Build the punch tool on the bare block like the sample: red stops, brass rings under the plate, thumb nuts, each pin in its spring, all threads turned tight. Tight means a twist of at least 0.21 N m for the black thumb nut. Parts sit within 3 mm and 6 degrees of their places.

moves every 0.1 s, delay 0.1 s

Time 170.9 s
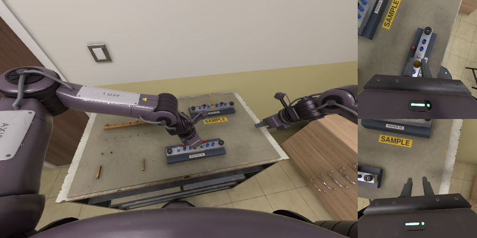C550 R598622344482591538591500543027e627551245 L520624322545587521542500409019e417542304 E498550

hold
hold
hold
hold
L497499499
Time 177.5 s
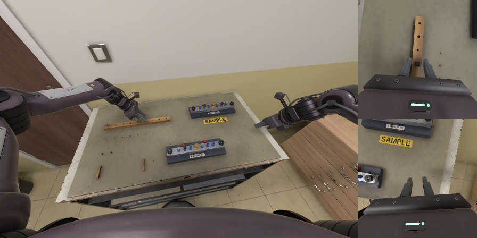C550 R598621343482591538591500542027e627551244 L444641370549587509517500402033e396548293 E498550

L499503498
hold
hold
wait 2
L499500499500500500473
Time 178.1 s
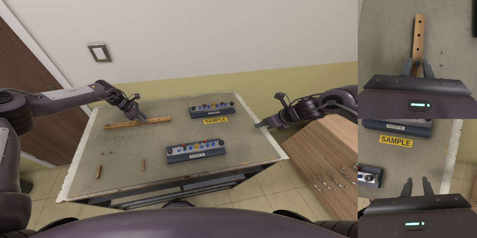C550 R598621343482591538591500542027e627551244 L444642370549587509517500402028e396549294 E498550

hold
hold
hold
L500493498
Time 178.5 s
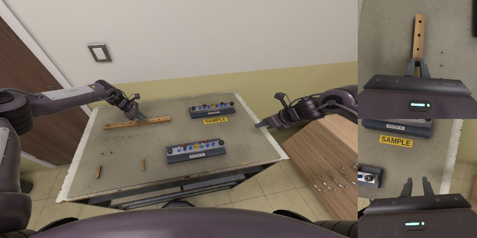C550 R598621343482591538591500542027e627551244 L444642370549587509517500402013e396549294 E498550

L500481498
L505470496
L514464491
L527466484e499482496
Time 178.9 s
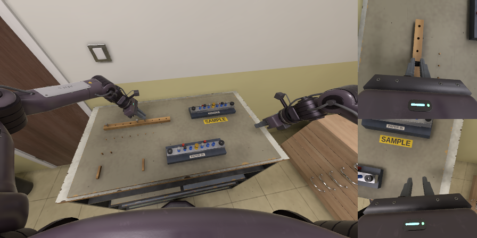C550 R598621343482591538591500542027e628551244 L445635369549587509517500402013e395545292 E498550

L542474477e501486498
L551483473
L554488472
L554491471
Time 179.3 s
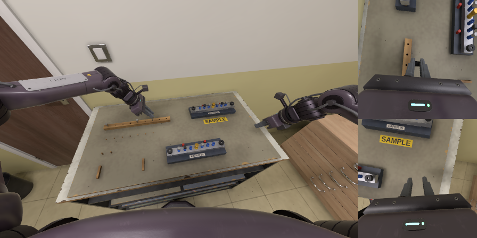C550 R598621343482591538591500542027e627551245 L463624361549587509517500402013e393538290 E498550

L554493471
L554494471
L554494471
L554495470
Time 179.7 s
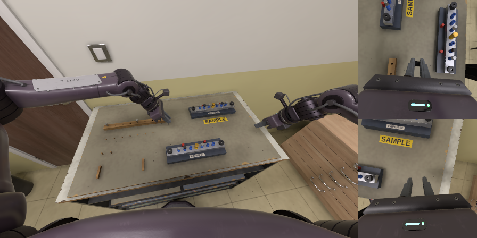C550 R598621343482591538591500542027e627551245 L487621349549587509517500402013e398538294 E498550

L554497470e532499517
L553499471e536500517
L554499471e539501516
L550501472
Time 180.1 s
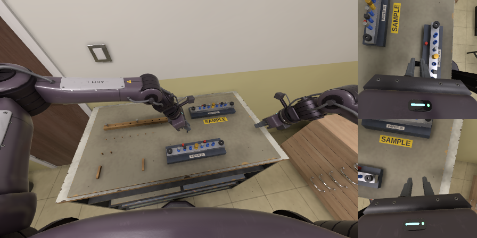C550 R598621344482591538591500542027e627551245 L512620336549587509517500402013e411538301 E498550

L543503476
L532506482
L521507488
L511507493
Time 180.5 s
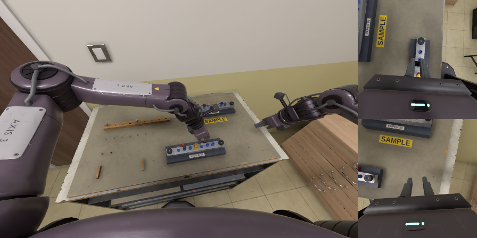C550 R597621344482591538591500542027e627551245 L531621326549587509517500402013e426540306 E498550

L503506497
L499504499
L498501499
hold
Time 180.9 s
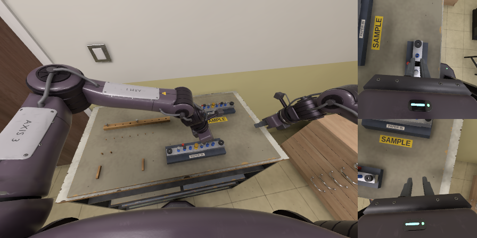C550 R597621344482591538591500542027e627551245 L535624324549587509517500402013e429542307 E498550

hold
L499502498
L499505498500499500500
L499508498
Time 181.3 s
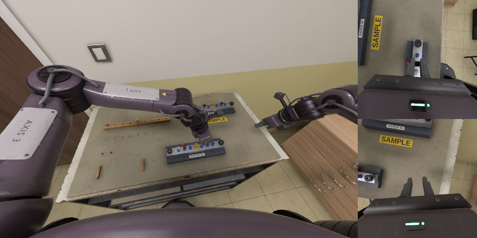C550 R597621344482591538591500542027e627551245 L535625324549587509518500402013e429542307 E498550

L499510498
L499511499
L499510499
L499508499
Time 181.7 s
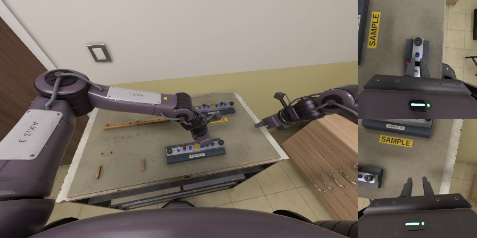C550 R597621343482591538591500542027e627551245 L535630324549587509518500402013e430545307 E498550

L499507499
L499504499
hold
hold
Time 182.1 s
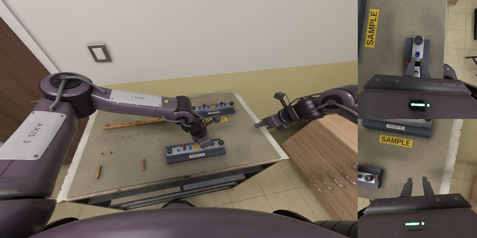C550 R597621343482591538591500542027e627551245 L535633324549587509518500402013e430547308 E498550

L499502498
L499504498
L499503499
L499502499
hold
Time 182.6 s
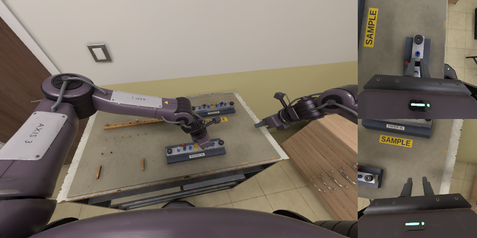C550 R597621343482591538591500542027e627551245 L535634324549587509518500402013e431547308 E498550

hold
hold
L499499499500500500513
hold
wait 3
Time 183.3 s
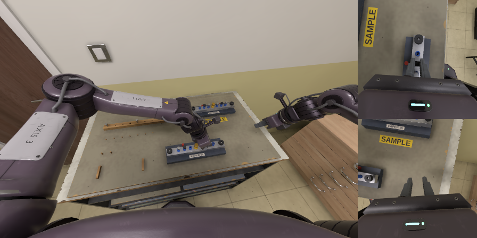C550 R597621343482591538591500542027e627551245 L535635324549587509518500402017e431548308 E498550

hold
R492499500 L498493499
R480499502501498500500 L495482499
R465499504501497501500 L483478503
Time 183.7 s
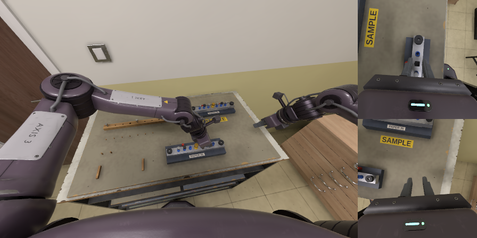C550 R595621344482591538590500543027e627551245 L534632324549587509518500402026e430547308 E498550

R451499506502496501500 L465482508500498500500
R440499508502495500500 L450487512500497500500
R435500509502494501500 L442492513500497500500e453491484
R433500509502494501500 L439495514500497500500e454492480
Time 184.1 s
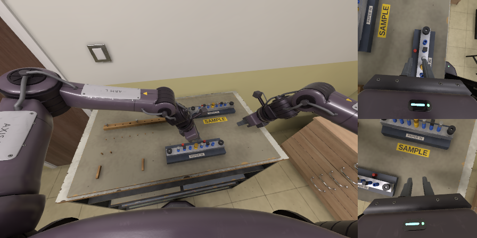C550 R573622347478589539587500549027e625552254 L518625328549587511521500402026e417542304 E498550

R433500509502494501500 L440497514500497500500e455497477
R433501509502494501500 L441498514500497500500e459499475
R434501509502494502500e474501546 L440500514500498500500e464500474
R434501509502494502500e470501545 L439500514500498500500e468500473
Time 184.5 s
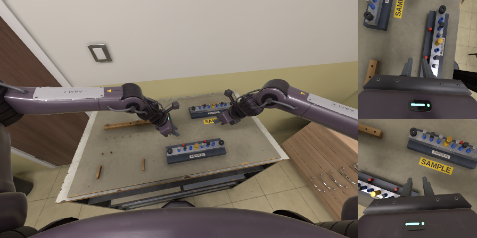C550 R543622352473588539582500557027e619553273 L491624335548587513526500403026e397540293 E498550

R434501509502494501500e466504544 L440501514500497500500
R433502508502494501500e462506542 L440502514500496500500
R433502509502494502500e456503539 L440502514500497500500
R434503509502494502500 L440502514500497501500
